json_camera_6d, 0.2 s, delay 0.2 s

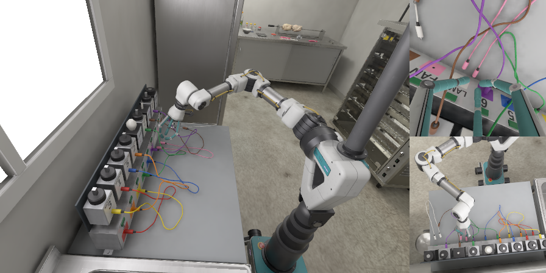R -210 0 1085, -46 70 55, -6 60 -80, 19, tips 0 -26 199, 9 5 200, -9 5 199. Base. Camera 781, 9 -78 -61
{"arm": {"position": [-0.210, 0.000, 1.085], "rotation": [0.887, 0.400, 0.231, -0.060, 0.596, -0.801], "gripper": 0.019, "thumb": [0.000, -0.026, 0.199], "index": [0.009, 0.005, 0.200], "middle": [-0.009, 0.005, 0.199]}, "base": [0.000, 0.000, 0.000]}

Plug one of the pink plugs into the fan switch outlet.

{"arm": {"position": [-0.214, 0.024, 1.099], "rotation": [0.883, 0.411, 0.227, -0.071, 0.595, -0.801], "gripper": 0.019, "thumb": [0.000, -0.027, 0.199], "index": [0.008, 0.005, 0.199], "middle": [-0.009, 0.005, 0.200]}, "base": [0.000, 0.000, 0.000]}
